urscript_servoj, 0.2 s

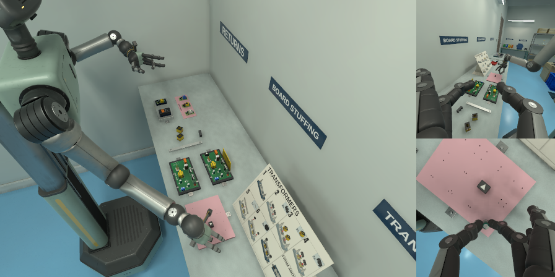R joints 18 -2 54 83 0 -93 -6, 463 -486 54, 20 19 -96, 69 -72 0, 7, tips 0 -13 145, 23 81 144, 0 11 147, -23 84 143. L joints -18 51 29 109 -69 44 123, 429 292 410, 33 -94 -9, -94 -33 -1, 39, tips 0 29 145, 23 -99 132, 0 -28 146, -23 -99 132. Torso joints 909. Base. Camera 346 -901 1125, 22 64 -73, 94 -33 0
servoj([0.3095, -0.0412, 0.9466, 1.4505, 0.0056, -1.6315, -0.1125]) # right
rq_move(241) # right
set_thumb([0.000, -0.013, 0.145]) # right
set_index([0.023, 0.081, 0.144]) # right
set_middle([0.000, 0.011, 0.147]) # right
set_ring([-0.023, 0.084, 0.143]) # right
servoj([-0.3200, 0.8917, 0.5118, 1.9099, -1.1981, 0.7690, 2.1504]) # left
rq_move(176) # left
set_thumb([0.000, 0.029, 0.145]) # left
set_index([0.023, -0.099, 0.132]) # left
set_middle([0.000, -0.028, 0.146]) # left
set_ring([-0.023, -0.099, 0.132]) # left
set_torso([0.909])
set_base([0.000, 0.000, 0.0000])

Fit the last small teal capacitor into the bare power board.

servoj([0.2570, -0.1078, 0.8607, 1.6181, 0.0859, -1.6792, 0.0153]) # right
rq_move(255) # right
set_thumb([0.000, -0.005, 0.142]) # right
set_index([0.023, 0.078, 0.145]) # right
set_middle([0.000, -0.002, 0.141]) # right
set_ring([-0.023, 0.081, 0.144]) # right
servoj([-0.3210, 0.8918, 0.5129, 1.9094, -1.1985, 0.7700, 2.1495]) # left
rq_move(175) # left
set_thumb([0.000, 0.030, 0.145]) # left
set_index([0.023, -0.103, 0.128]) # left
set_middle([0.000, -0.027, 0.146]) # left
set_ring([-0.023, -0.103, 0.128]) # left
